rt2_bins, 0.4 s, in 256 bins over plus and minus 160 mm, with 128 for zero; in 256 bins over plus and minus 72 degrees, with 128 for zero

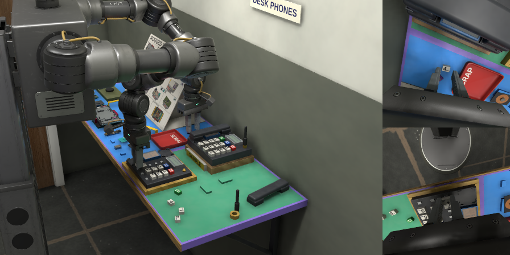R 264 -6 58, 0 0 -100, -19 98 0, 19. L 518 204 42, 0 0 -100, -94 -34 0, 28. Base. Camera 27 -1367 881, 26 85 -45, 96 -30 0

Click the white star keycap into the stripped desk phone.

0 127 128 119 128 128 128 255 128 128 128 128 128 128 191 128 128 128
